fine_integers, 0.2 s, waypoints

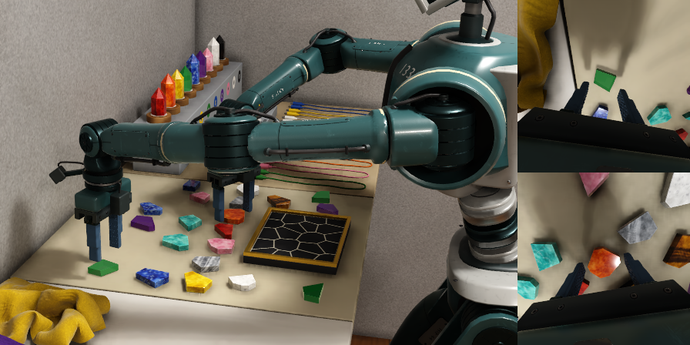R 471 -125 20, -1 0 -100, -50 -86 0, 71. L 621 182 50, 0 0 -100, -16 -99 0, 53. Base. Camera 17 1420 715, 24 -91 -35, -96 -26 3
47053,-12463,2022,-30314,8182,117,7100,62098,18211,5048,-31298,2541,-32,5289,0,0,0

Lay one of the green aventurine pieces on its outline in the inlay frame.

47058,-12466,2018,-30311,8181,118,5200,62096,18203,5040,-31299,2541,-30,5289,0,0,0
